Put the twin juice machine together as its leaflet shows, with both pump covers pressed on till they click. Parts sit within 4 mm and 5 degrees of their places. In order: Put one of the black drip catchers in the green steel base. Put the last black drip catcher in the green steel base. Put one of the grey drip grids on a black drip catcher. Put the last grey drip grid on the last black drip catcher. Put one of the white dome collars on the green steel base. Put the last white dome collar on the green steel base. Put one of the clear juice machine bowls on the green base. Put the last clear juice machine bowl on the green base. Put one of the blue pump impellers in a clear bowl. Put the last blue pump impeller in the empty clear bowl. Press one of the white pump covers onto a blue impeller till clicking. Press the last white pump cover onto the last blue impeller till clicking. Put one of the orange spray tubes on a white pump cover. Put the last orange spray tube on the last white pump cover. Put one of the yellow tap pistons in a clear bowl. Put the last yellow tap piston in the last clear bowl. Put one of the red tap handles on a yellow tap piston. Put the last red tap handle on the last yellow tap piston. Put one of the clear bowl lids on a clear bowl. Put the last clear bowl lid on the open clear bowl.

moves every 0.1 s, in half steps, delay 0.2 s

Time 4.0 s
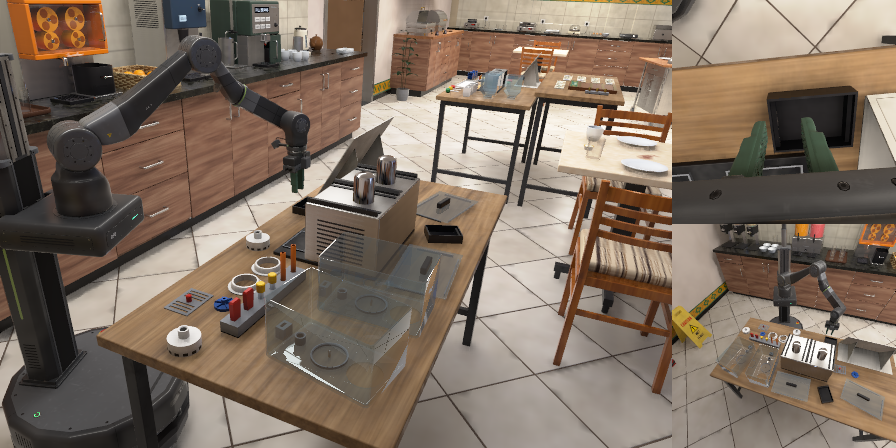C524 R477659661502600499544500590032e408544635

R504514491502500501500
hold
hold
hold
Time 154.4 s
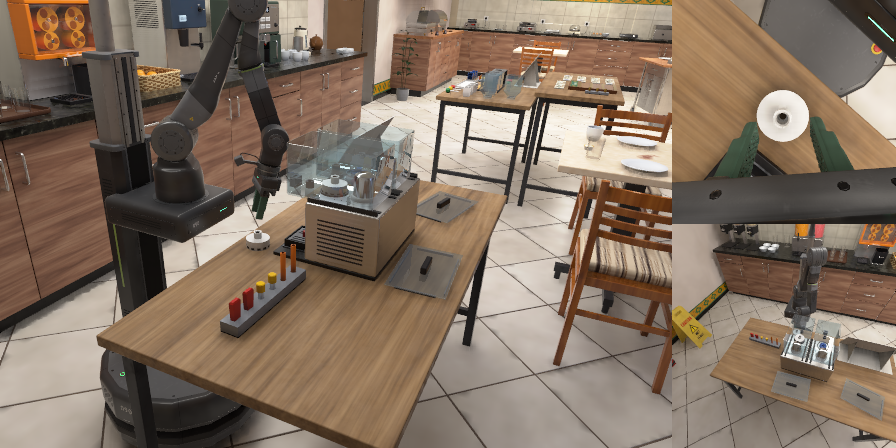C524 R449655596476597492466500594048e451508617

hold
hold
hold
R498516496
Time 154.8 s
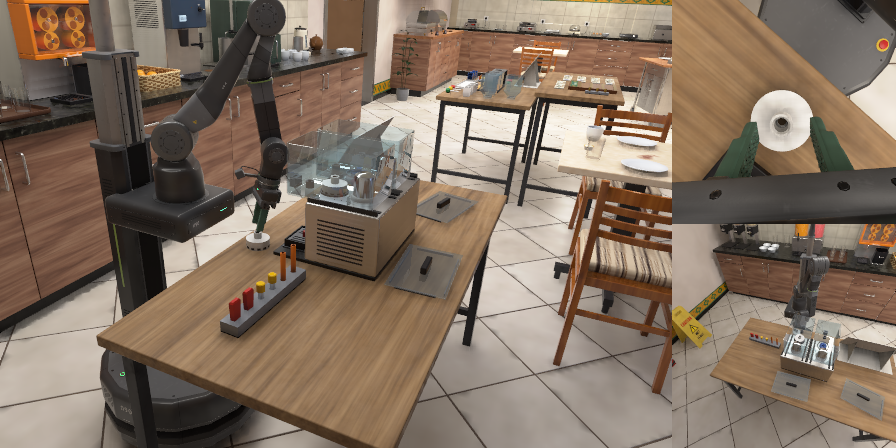C524 R450659596477597492466500594048e457512617

R497532493
R496536495
R497530498
R498518499
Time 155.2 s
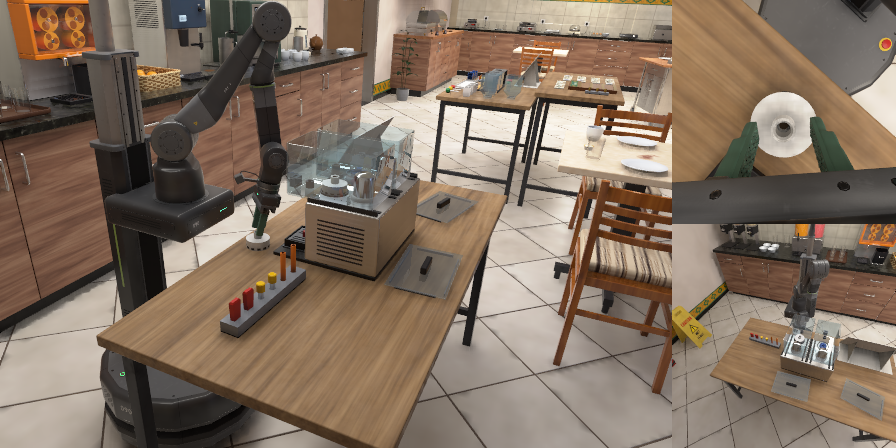C524 R449665596477597492466500594048e463517617

hold
hold
R498498499500500500460
R498500499500500500460
R499500502500500500460
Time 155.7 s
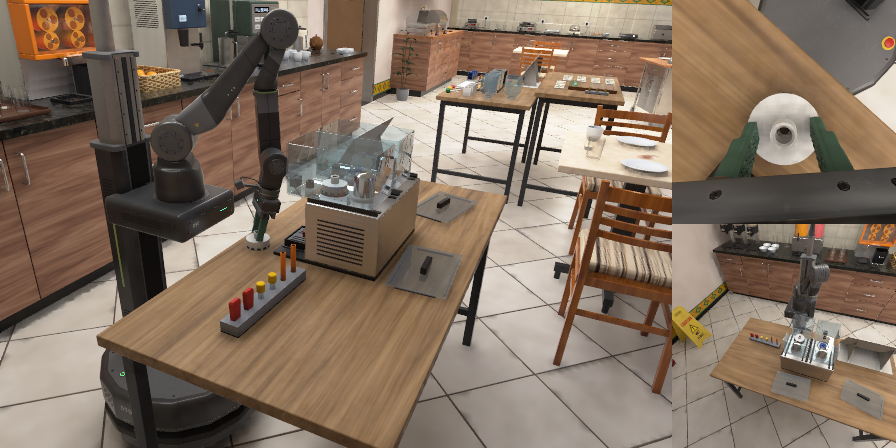C524 R449667595477597492466500594048e466520617

hold
R498498499501498498471
hold
R498500499500500500500
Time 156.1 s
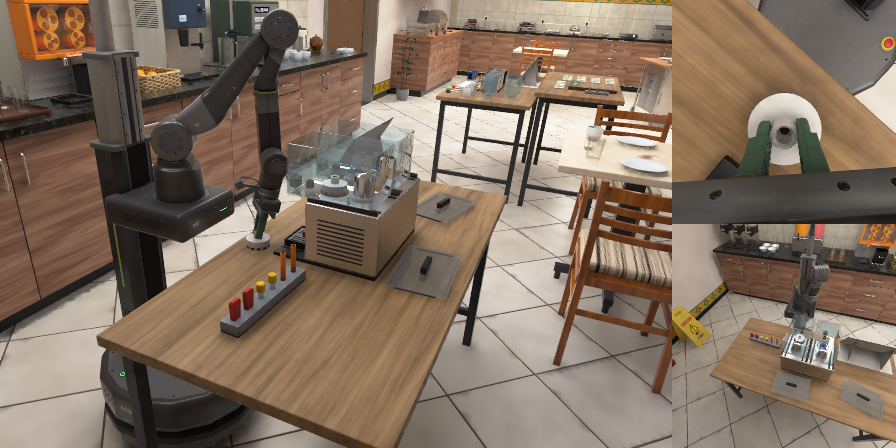C524 R449667596477597492465500594023e466520617

hold
hold
hold
hold
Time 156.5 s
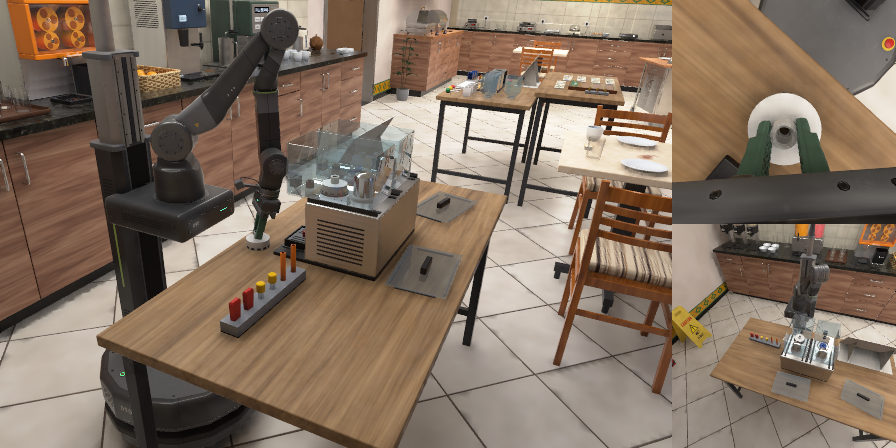C524 R449667595477597492465500594023e466520617

hold
R497464501
R498428499
R497410501
R497410501
R498408499
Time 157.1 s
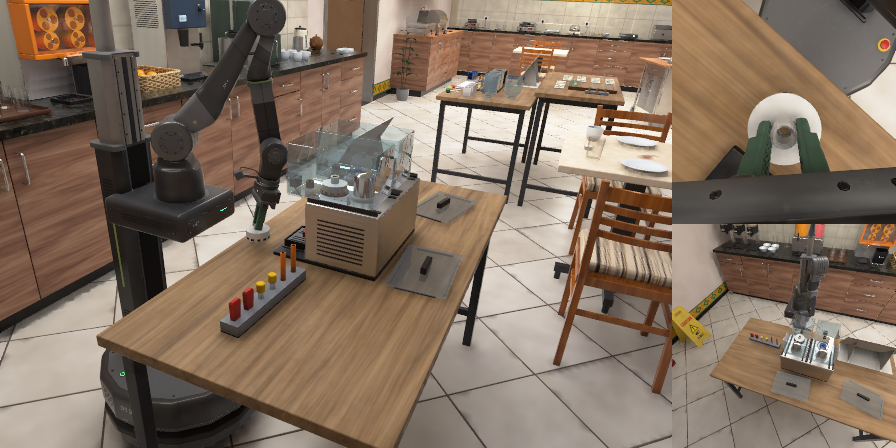C524 R449655596478597492465500594023e451508616

R498408499
R498408499
R500408500
R500406500
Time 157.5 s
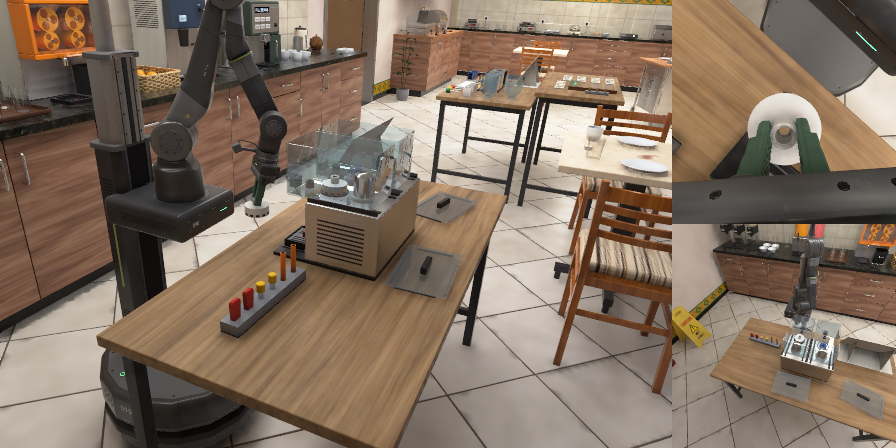C524 R449635596478597492465500594023e426494614

R500406500
R498408499
R498408499
R501408498
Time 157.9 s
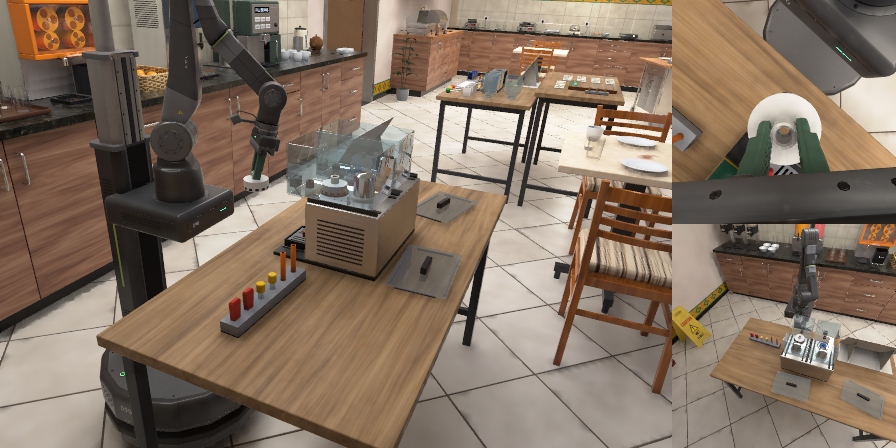C524 R449615596478597492465500594023e402489612

R504408501499502502500
R511410505499504502500
R520410509500506500500
R536412515500510500500
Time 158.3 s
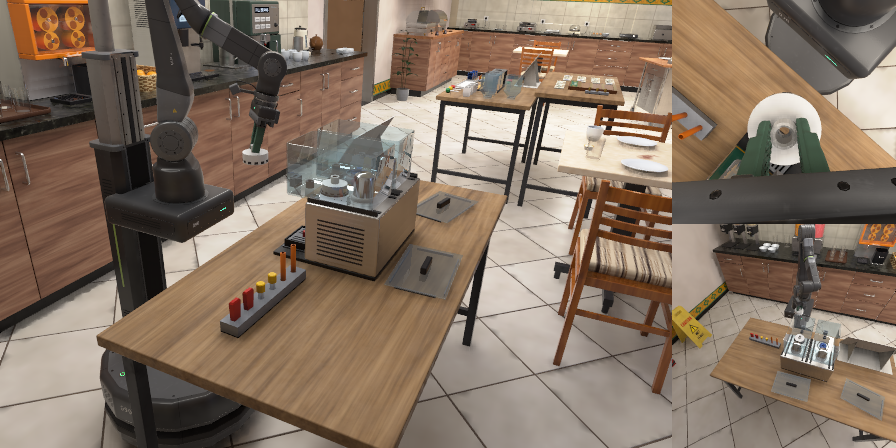C524 R450595596477597492467500594023e386488611

R551414521499516502500
R575420529499522502500
R595428538500528500500
R609442546502532501500
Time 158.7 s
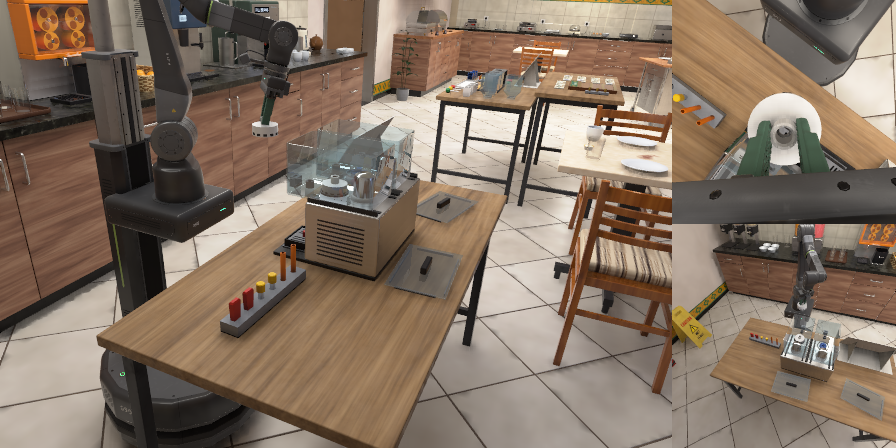C524 R461576601477597494477501597023e388488611

R617456549502534501500
R620472551500536500500
R622486552500536500500
R622504552501536498500
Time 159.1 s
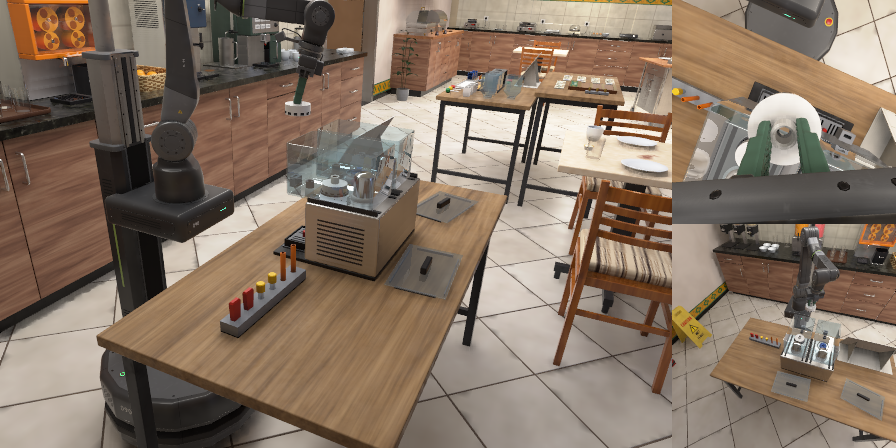C524 R485566611475597500502500600023e409490614

R621520549501536498500
R615540547501536498500
R606558543501532498500
R583574535499526497500
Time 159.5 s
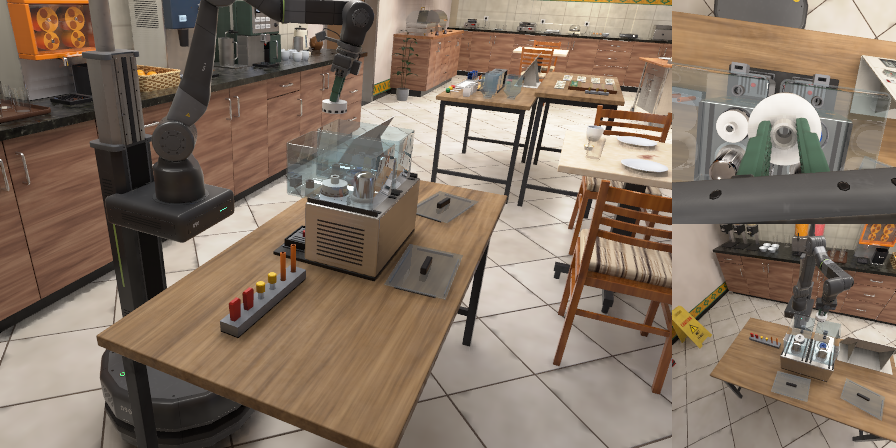C524 R511570622476597507528500596023e433498619

R558586525499518497500
R535594516501512498500
R519600508
R508602503500504500500
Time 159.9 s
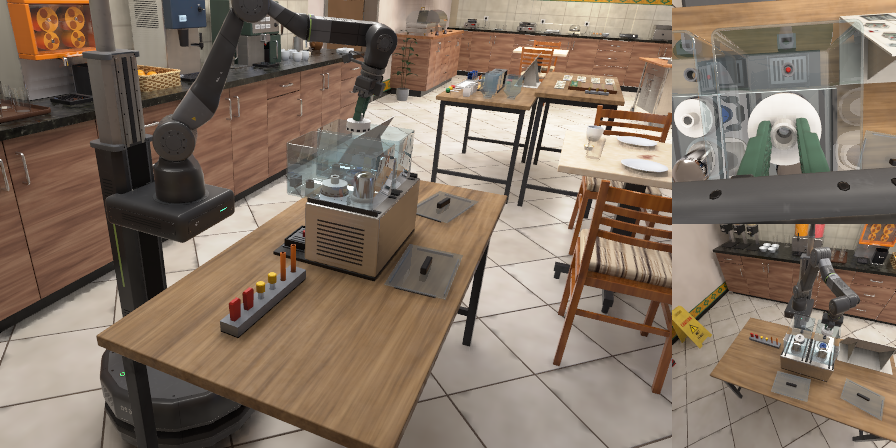C524 R524587628478597510541500591023e448506622

R500596500
R498574499
R497550498
R497524498
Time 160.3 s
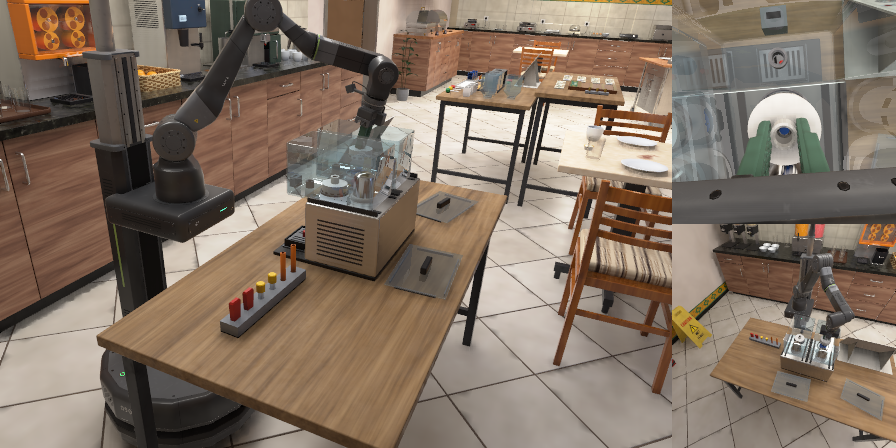C524 R526607629477597511543500590023e455511623

R498506499
hold
hold
R496500499
R497504498
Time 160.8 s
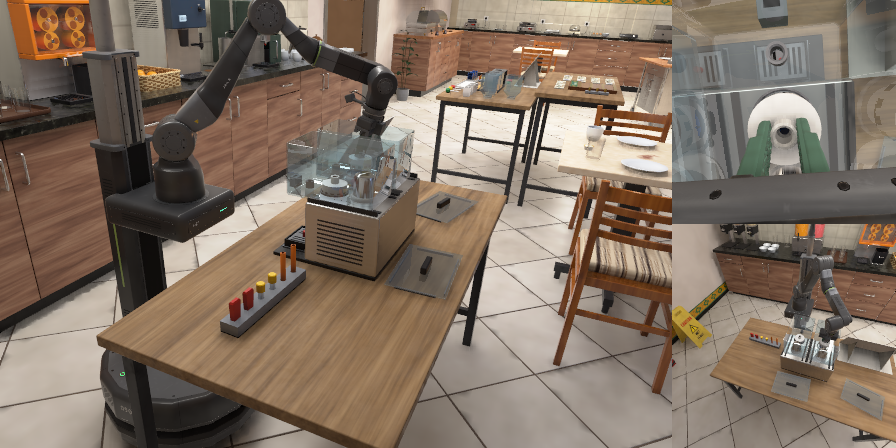C524 R526611628478597511543500590023e456512623

R497508498
R497510498
R497510498
R497510498499500497500
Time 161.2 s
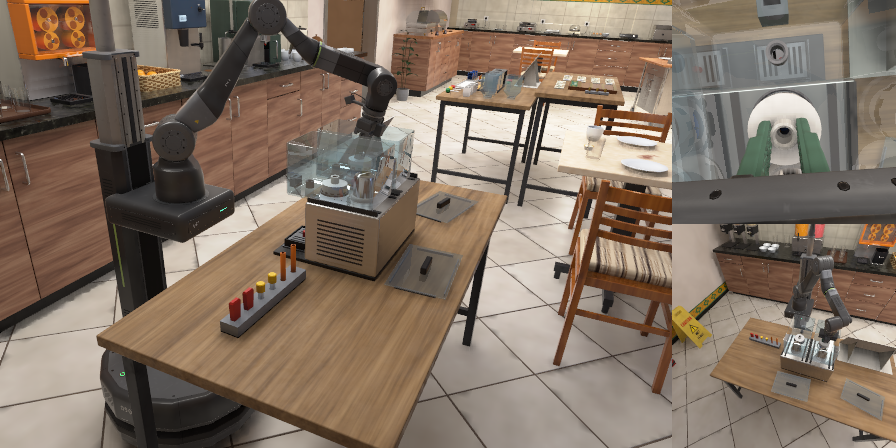C524 R526613628478597511543500590023e456512623

R497510498
R497508501
R497510501
R498510499
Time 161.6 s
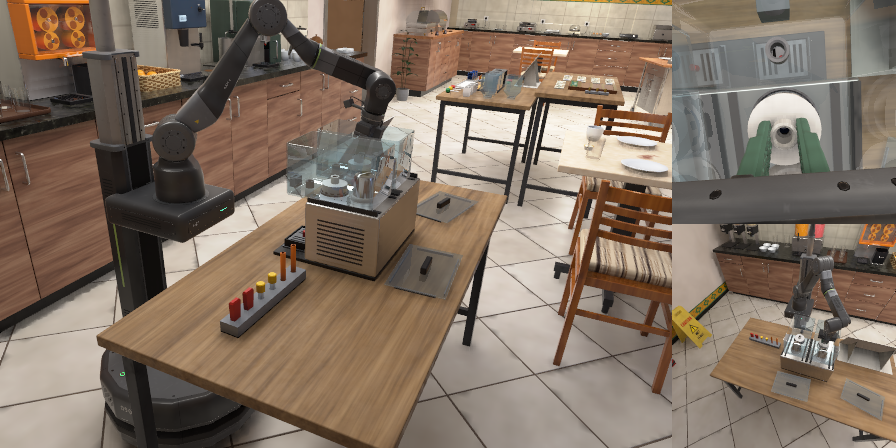C524 R526615628479597510543500590023e457513624

R498510499
R498510499
R498508499
hold
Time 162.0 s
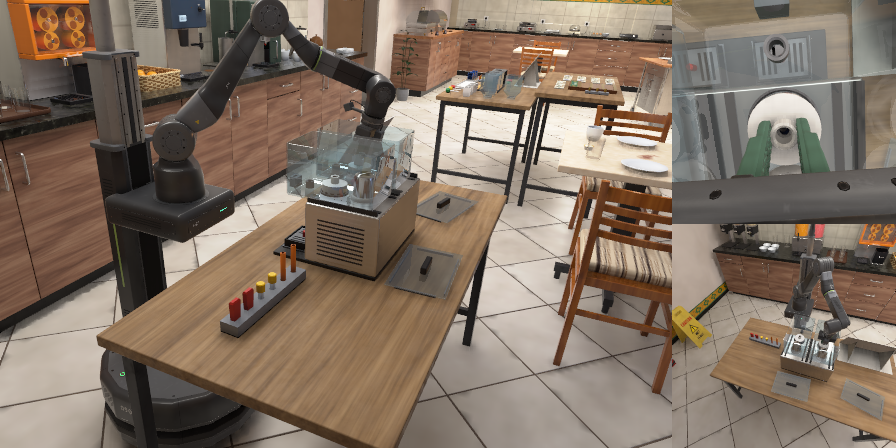C524 R526618628479597510543500590023e458513624

hold
R496506499
R496510499
R494514501
R494518501
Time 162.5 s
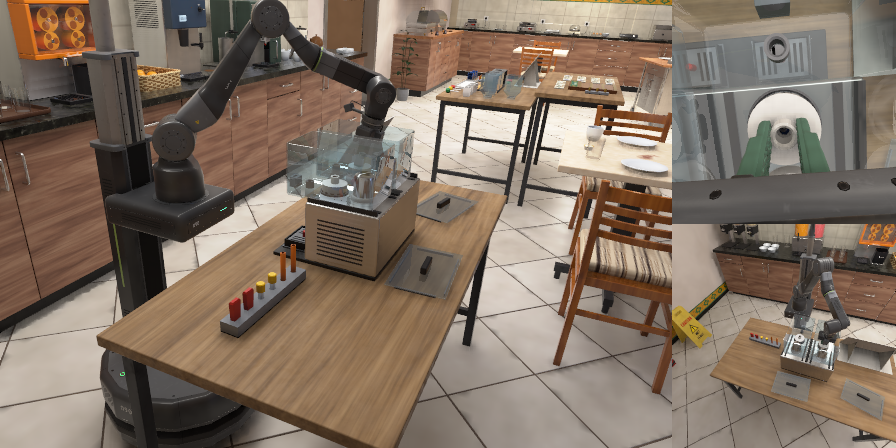C524 R526618628479597510543500590023e458514624

hold
hold
R496512499
R496506499
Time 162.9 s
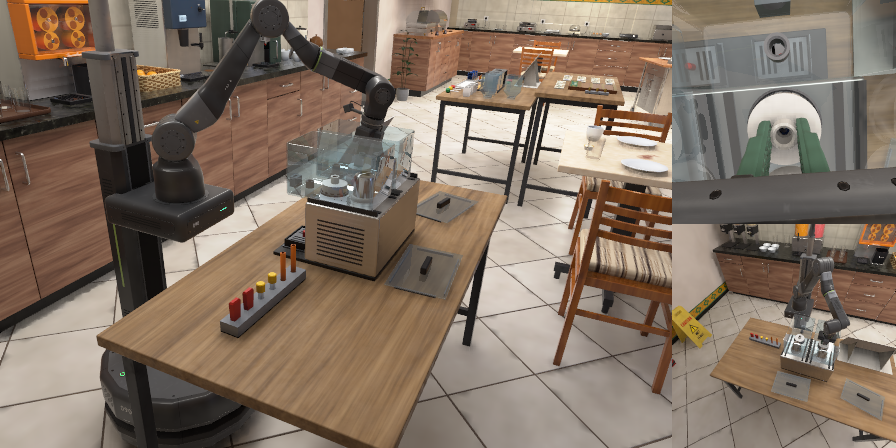C524 R526618628479597510543500590023e458514624

R496504499
R497500501
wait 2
R497500501502500501514
hold
R496500499500500500500
hold
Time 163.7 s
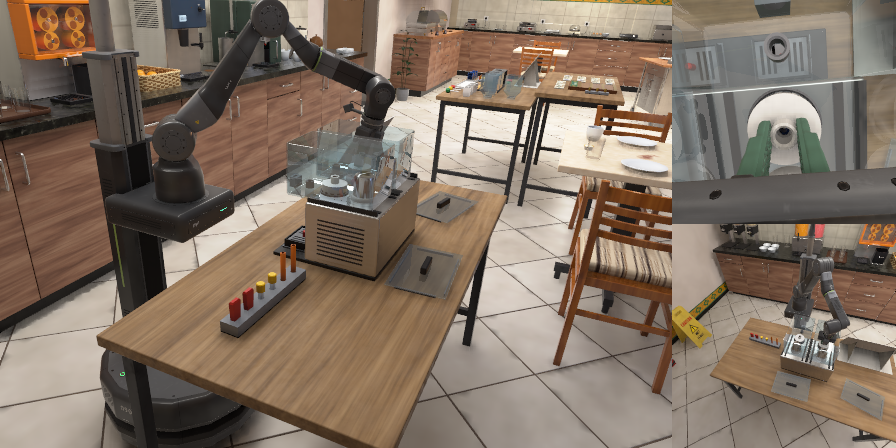C524 R526618628479597510543500590023e458514624

hold
hold
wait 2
R497462501
R498424499
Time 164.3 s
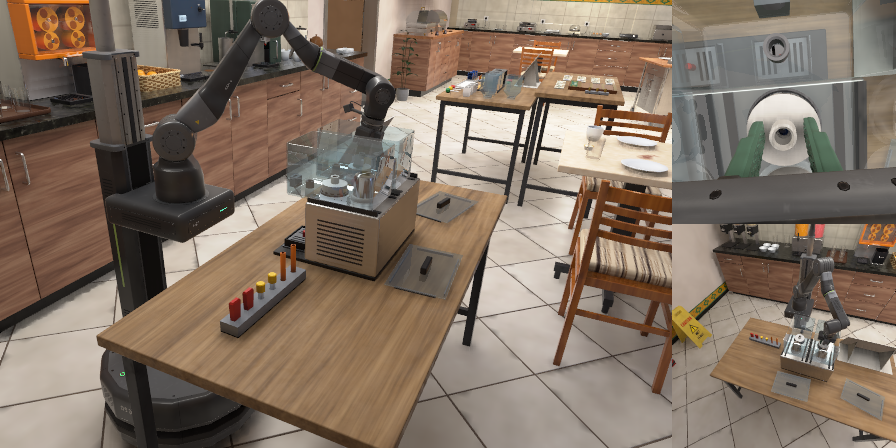C524 R526618628479597510543500590036e458513624

R498392499
R495380497
R489376485500506500500
R480384469500512500500
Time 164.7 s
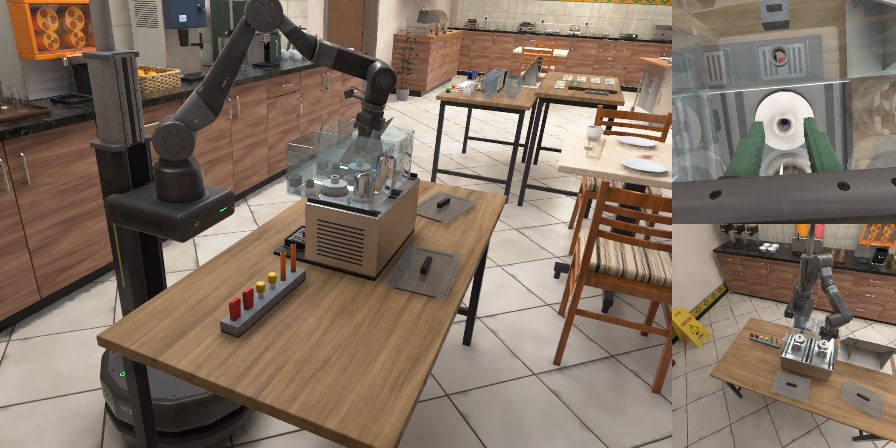C524 R526601628479597510543500590037e450508622

R464410439502522501500
R449442415501532503500
R441474399499538502500
R439498395500540500500
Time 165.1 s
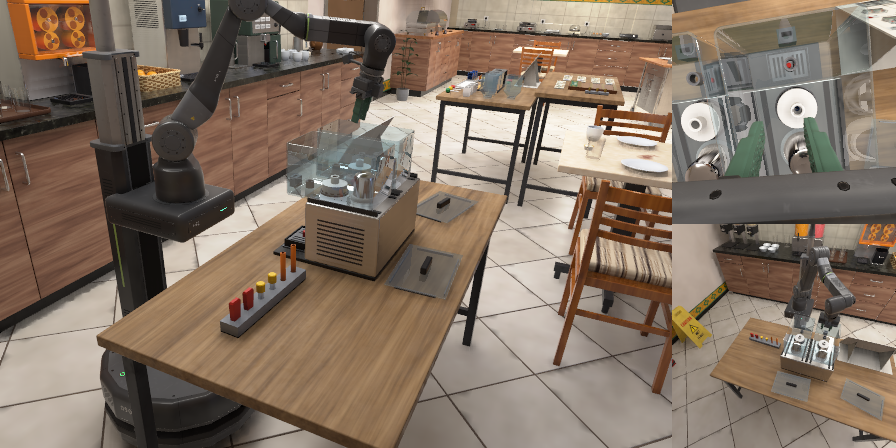C524 R520579619480597513554499584037e440501616

R438510392500542500500
R436512391500542500500
R436512391500542500500
R437514394499540502500
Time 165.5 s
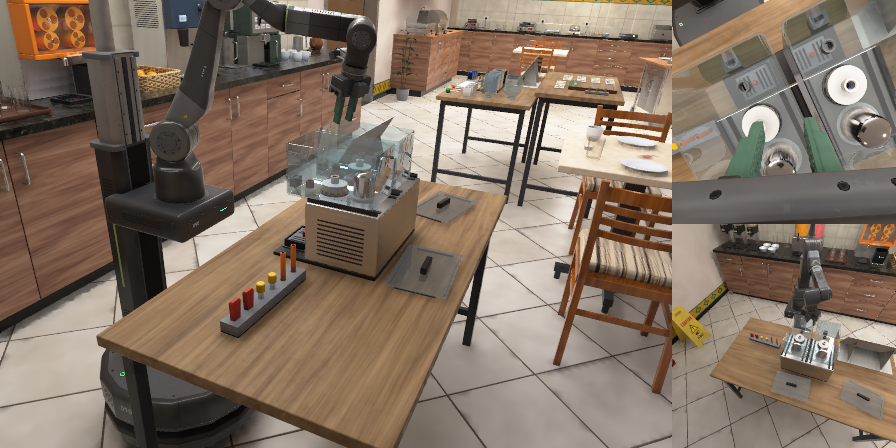C524 R509579599484597518574499567037e431497609

R437514394499540502500
R440516393497542501500
R440522393497540501500
R443534398500538500500
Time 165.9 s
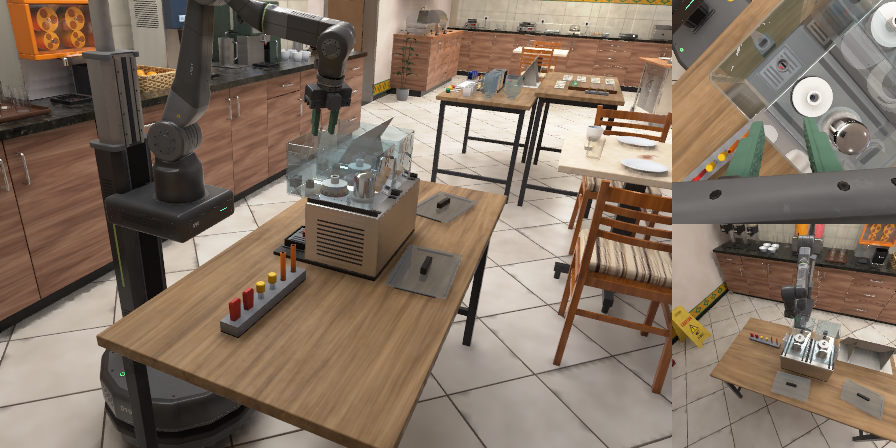C524 R494582572491597523593500537037e422494600

R451560413500534500500
R461586430497526501500
R474608456497516501500
R487620479499508502500
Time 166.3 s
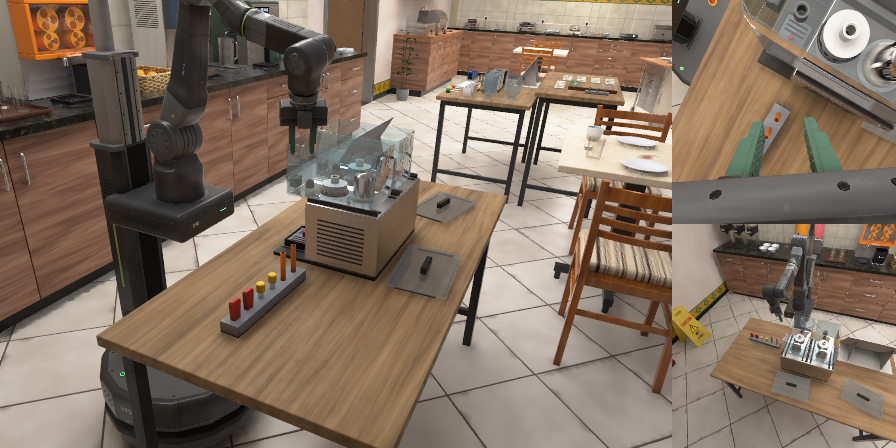C524 R483592552498597525599500510037e422495591

R495626494
R500626500498500499500
R499622502
R499614502
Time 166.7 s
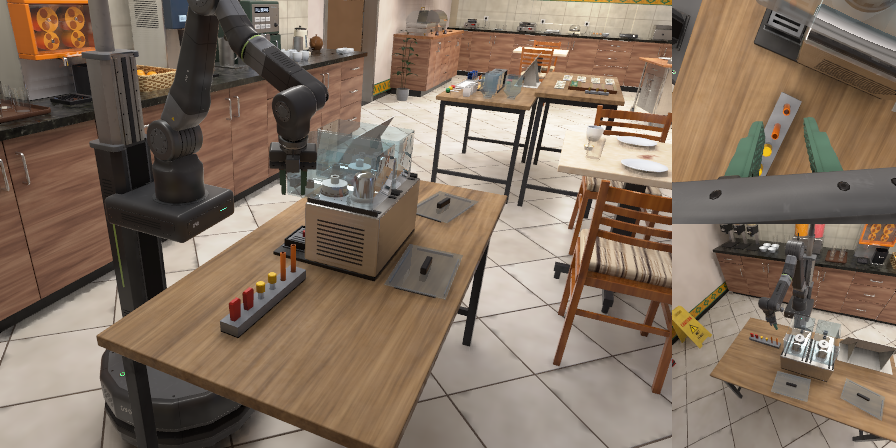C524 R481619547498597525600501505037e434502582

R499592502
R499566502
R499532502
hold
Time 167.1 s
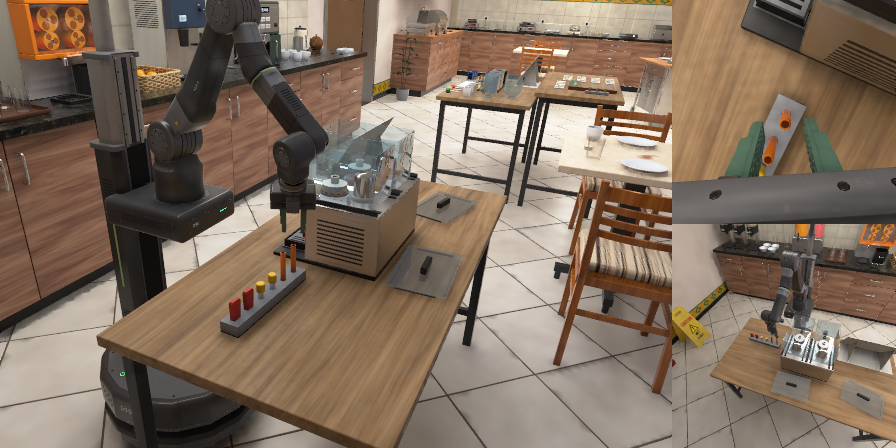C524 R481641547499597525600500505037e445511575

R499498502
hold
hold
hold
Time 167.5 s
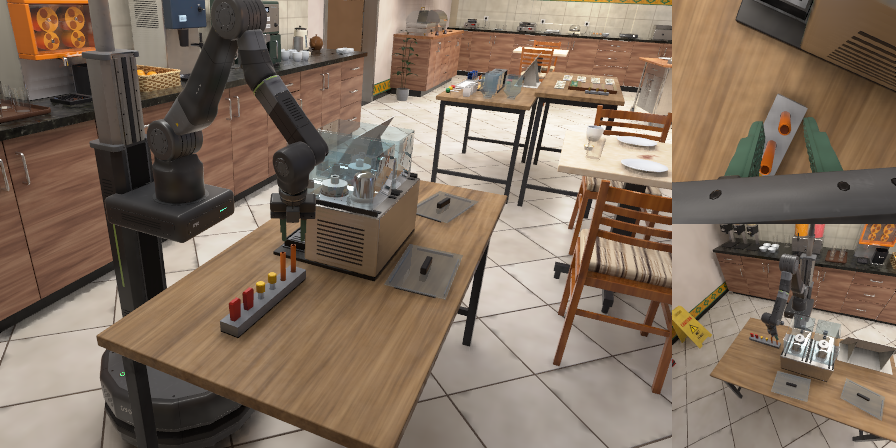C524 R481644547499597524600500505037e446512575

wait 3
R497516501
R498532499
R498538499
R498536499
R497534501
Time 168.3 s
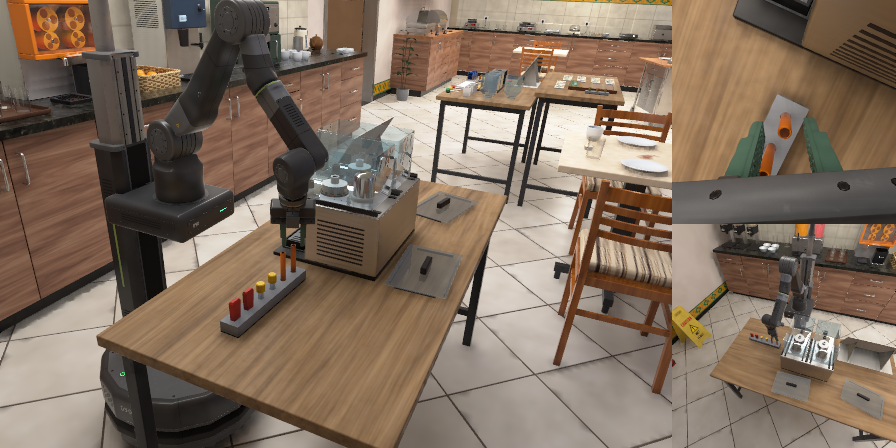C524 R481650547499597524600500505037e449515572

R499528502
R499516502
hold
hold
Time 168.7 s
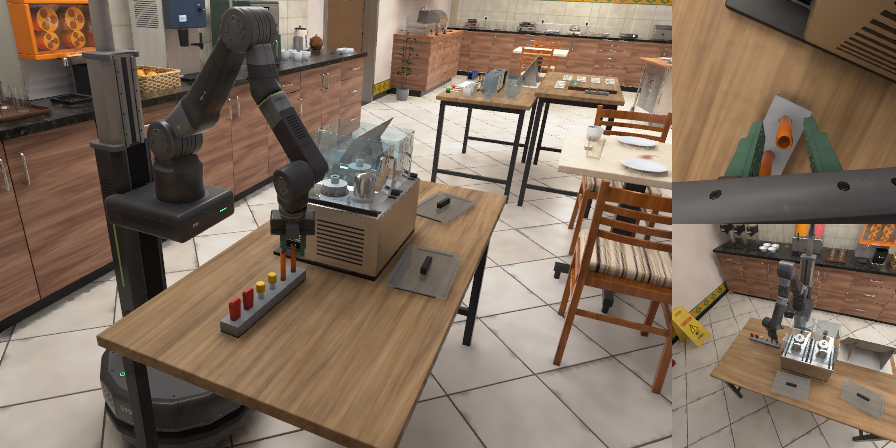C524 R481656547499597524600500505037e453519570

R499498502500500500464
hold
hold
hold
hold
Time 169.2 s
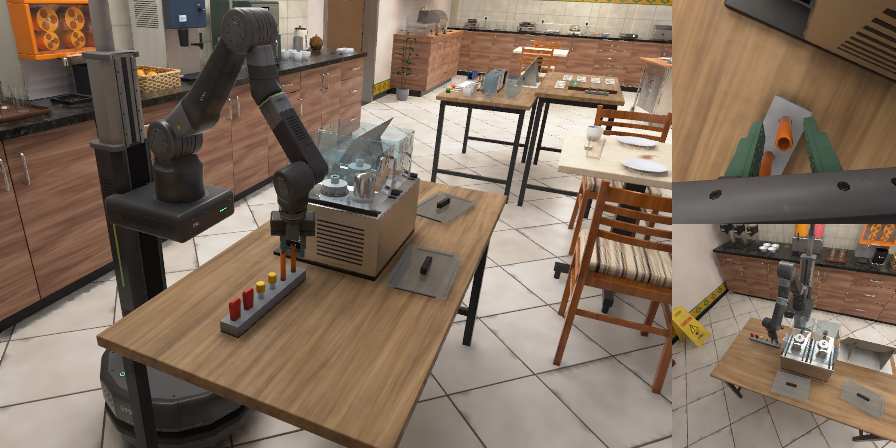C524 R481656547499597524600500505033e453519570

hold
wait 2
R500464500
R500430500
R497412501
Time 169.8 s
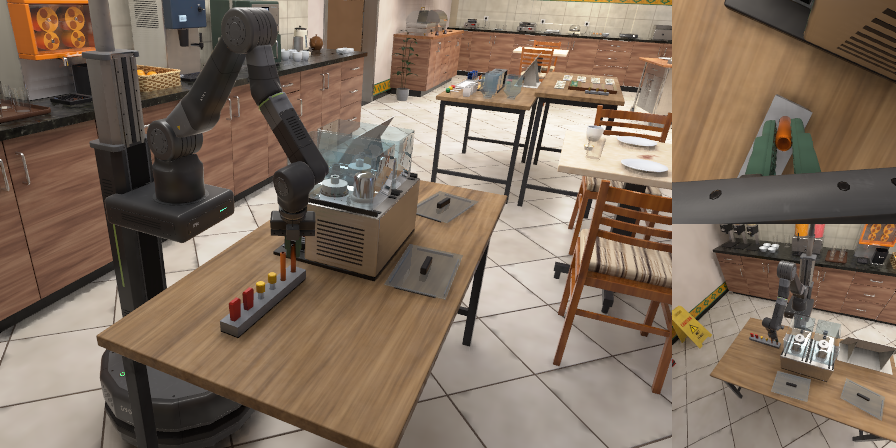C524 R481655547499597525600500505013e451517571

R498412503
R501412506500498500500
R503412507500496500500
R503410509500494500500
